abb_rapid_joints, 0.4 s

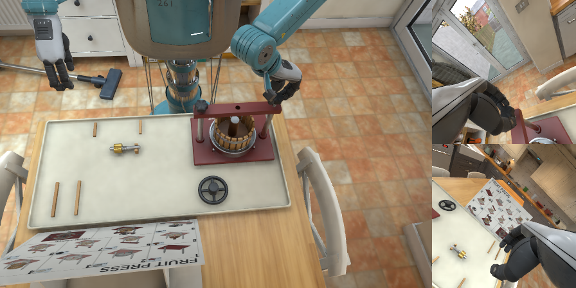R joints 103 69 -76 131 75 -87 61, 422 -269 290, 0 0 -100, 100 0 0, 39, tips 15 20 124, 22 74 126, 4 73 125. L joints 124 21 -125 87 109 -106 164, 469 236 235, 1 0 -100, 36 -93 0, 26, tips 16 -26 124, 21 -66 125, 4 -67 125. Torso joints 378. Base. Camera 932 -12 860, -47 10 -88, 10 99 6
T_ROB_R: MoveAbsJ [103.4,69.1,-75.9,130.8,74.7,-87.3,61.0], vmax, fine, tool0;
T_ROB_R: g_MoveTo 38.7;
T_ROB_R: Set_thumb [15.3,20.0,124.0];
T_ROB_R: Set_index [21.5,74.0,125.6];
T_ROB_R: Set_middle [4.4,73.5,125.2];
T_ROB_L: MoveAbsJ [124.0,21.4,-124.8,87.1,109.4,-106.4,163.6], vmax, fine, tool0;
T_ROB_L: g_MoveTo 25.6;
T_ROB_L: Set_thumb [16.0,-26.0,124.1];
T_ROB_L: Set_index [20.6,-66.4,124.9];
T_ROB_L: Set_middle [4.2,-67.0,125.3];
Set_torso [378.1];
Set_base [0.0,0.0,0.0];

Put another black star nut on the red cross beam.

T_ROB_R: MoveAbsJ [103.4,69.1,-75.9,130.8,74.6,-87.4,61.1], vmax, fine, tool0;
T_ROB_R: g_MoveTo 39.1;
T_ROB_R: Set_thumb [15.3,19.5,124.0];
T_ROB_R: Set_index [21.5,74.2,125.6];
T_ROB_R: Set_middle [4.5,73.4,125.2];
T_ROB_L: MoveAbsJ [123.6,22.0,-125.4,87.0,111.9,-107.2,167.3], vmax, fine, tool0;
T_ROB_L: g_MoveTo 10.7;
T_ROB_L: Set_thumb [16.0,-41.0,120.1];
T_ROB_L: Set_index [20.6,-58.4,122.9];
T_ROB_L: Set_middle [4.2,-60.0,122.3];
